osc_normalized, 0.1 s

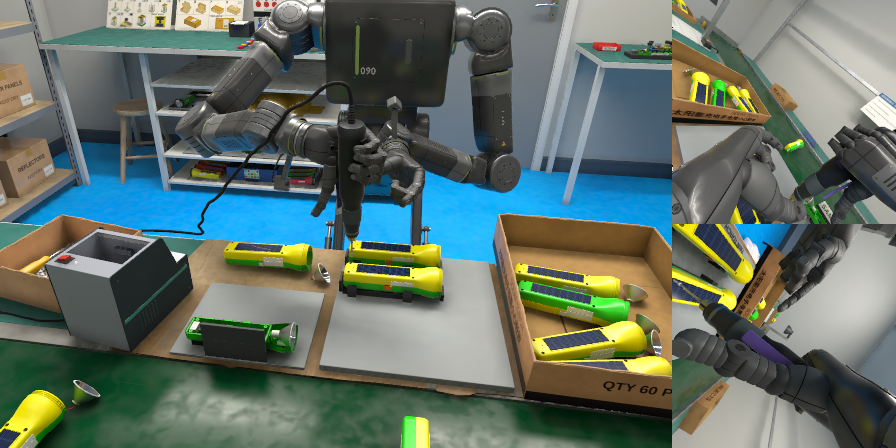R 566 -11 1002, 86 49 -12, -50 87 -4, 20, tips 120 -1 27, 20 36 83, 5 31 82, -14 37 82, -27 34 82. L 430 11 926, 85 -51 -13, -51 -86 4, 55, tips 15 1 124, 15 -94 125, 6 -44 74, -10 -40 66, -21 -39 59. Camera 1252 2 1322, -86 -9 -50, -10 99 1

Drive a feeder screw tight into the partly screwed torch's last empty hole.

[0.003, 0.003, -0.007, 0.000, 0.000, 0.000, 0.61, 0.000, 0.000, 0.000, 0.000, 0.000, 0.000, 0.000, 0.000, 0.000, 0.000, 0.000, 0.000, 0.000, 0.000, 0.000, 0.000, 0.000, 0.000, 0.000, 0.000, 0.000, -0.14, 0.000, 0.000, 0.000, 0.000, 0.000, 0.000, 0.000, 0.000, 0.000, 0.000, 0.000, 0.000, 0.000, 0.000, 0.000]
